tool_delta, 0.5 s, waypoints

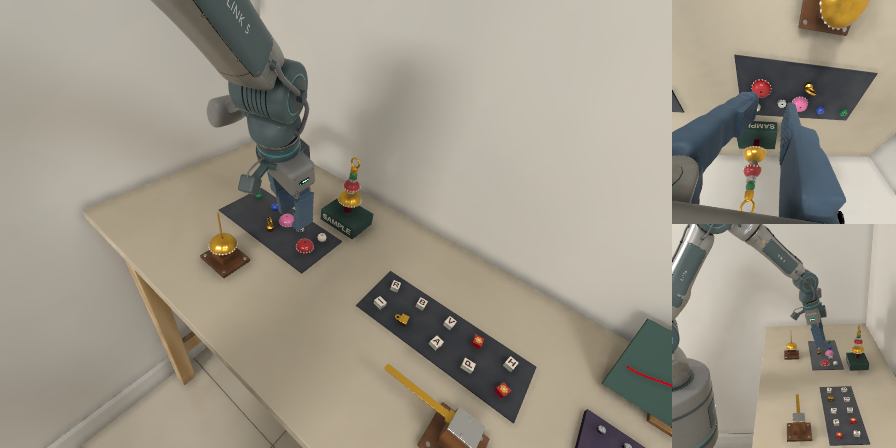R -46 409 496, 8 97 25, -66 -13 74, 33. Camera 503, 7 66 74, 99 -10 0

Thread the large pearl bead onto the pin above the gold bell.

R451465554500500516497
